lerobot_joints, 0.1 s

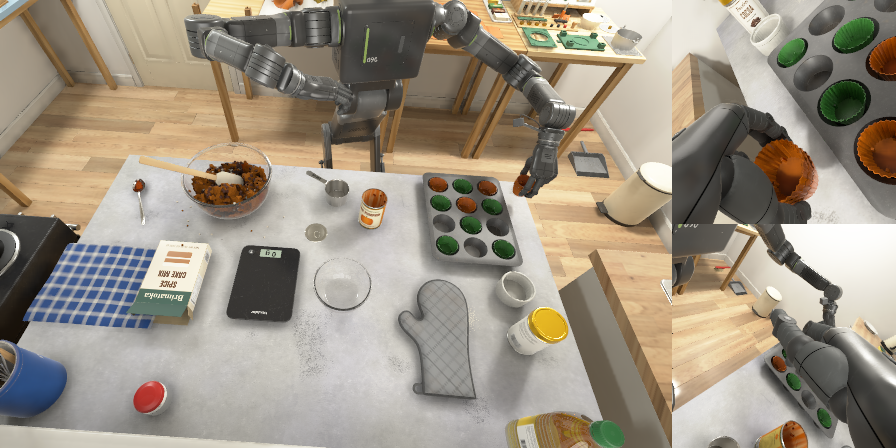R joints 114 72 -101 104 148 -79 -68, 347 -242 303, -4 25 -97, -15 95 26, 0, tips 64 96 80, 23 81 105, 5 84 111, -13 78 106, -32 68 91. L joints 36 59 -30 93 68 -63 -4, 511 372 80, 0 0 -100, -93 37 0, 53, tips 15 -11 124, 24 -78 126, 6 -79 125, -10 -41 59, -21 -41 54. Torso joints 383. Base. Camera 1085 -398 865, -56 15 -82, 20 98 4
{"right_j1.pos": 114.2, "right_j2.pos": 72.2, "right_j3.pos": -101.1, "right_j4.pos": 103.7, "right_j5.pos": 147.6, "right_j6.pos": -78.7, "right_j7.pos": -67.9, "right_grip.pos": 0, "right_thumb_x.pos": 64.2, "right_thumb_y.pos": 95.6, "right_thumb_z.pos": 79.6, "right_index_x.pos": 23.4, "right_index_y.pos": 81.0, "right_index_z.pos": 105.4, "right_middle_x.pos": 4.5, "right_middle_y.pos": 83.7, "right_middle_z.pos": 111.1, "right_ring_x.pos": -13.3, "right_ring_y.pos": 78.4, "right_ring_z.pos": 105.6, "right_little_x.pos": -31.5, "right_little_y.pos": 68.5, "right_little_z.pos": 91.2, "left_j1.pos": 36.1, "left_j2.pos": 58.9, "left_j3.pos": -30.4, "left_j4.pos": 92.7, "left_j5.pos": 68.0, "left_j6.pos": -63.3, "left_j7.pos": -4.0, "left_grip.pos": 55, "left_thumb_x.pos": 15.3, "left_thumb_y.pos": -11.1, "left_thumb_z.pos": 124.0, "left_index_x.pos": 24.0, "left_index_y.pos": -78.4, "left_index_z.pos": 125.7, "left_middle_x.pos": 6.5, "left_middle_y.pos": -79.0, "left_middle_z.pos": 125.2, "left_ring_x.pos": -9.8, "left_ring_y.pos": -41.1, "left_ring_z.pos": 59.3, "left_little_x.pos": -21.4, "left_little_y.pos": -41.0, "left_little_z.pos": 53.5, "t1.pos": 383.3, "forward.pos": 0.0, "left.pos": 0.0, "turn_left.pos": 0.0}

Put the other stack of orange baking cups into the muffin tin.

{"right_j1.pos": 114.2, "right_j2.pos": 72.2, "right_j3.pos": -101.1, "right_j4.pos": 103.6, "right_j5.pos": 147.6, "right_j6.pos": -78.8, "right_j7.pos": -68.0, "right_grip.pos": 0, "right_thumb_x.pos": 64.3, "right_thumb_y.pos": 95.2, "right_thumb_z.pos": 79.4, "right_index_x.pos": 23.7, "right_index_y.pos": 81.4, "right_index_z.pos": 105.5, "right_middle_x.pos": 4.6, "right_middle_y.pos": 83.8, "right_middle_z.pos": 111.2, "right_ring_x.pos": -13.5, "right_ring_y.pos": 78.8, "right_ring_z.pos": 105.7, "right_little_x.pos": -31.6, "right_little_y.pos": 68.2, "right_little_z.pos": 91.3, "left_j1.pos": 42.8, "left_j2.pos": 52.1, "left_j3.pos": -33.7, "left_j4.pos": 93.7, "left_j5.pos": 56.2, "left_j6.pos": -69.5, "left_j7.pos": 11.3, "left_grip.pos": 40, "left_thumb_x.pos": 15.9, "left_thumb_y.pos": -16.9, "left_thumb_z.pos": 123.7, "left_index_x.pos": 23.8, "left_index_y.pos": -74.9, "left_index_z.pos": 125.5, "left_middle_x.pos": 6.4, "left_middle_y.pos": -76.6, "left_middle_z.pos": 124.6, "left_ring_x.pos": -9.9, "left_ring_y.pos": -41.3, "left_ring_z.pos": 59.2, "left_little_x.pos": -20.9, "left_little_y.pos": -41.0, "left_little_z.pos": 53.4, "t1.pos": 383.2, "forward.pos": 0.0, "left.pos": 0.0, "turn_left.pos": 0.0}
